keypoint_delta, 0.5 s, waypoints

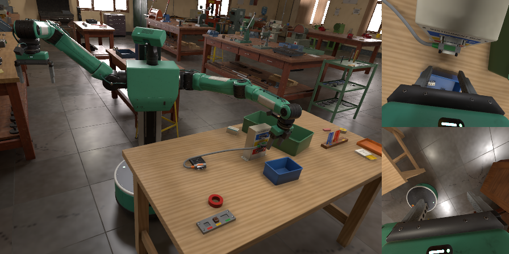R -642 379 1071, 0 100 0, -97 0 -24, 110. L 468 632 1079, -9 98 18, 86 -2 52, 66. Base. Camera 766, 4 46 89, 100 -8 0

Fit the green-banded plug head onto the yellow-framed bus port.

R499500500501500500501500500 L502433503485500506502500483 B500500500
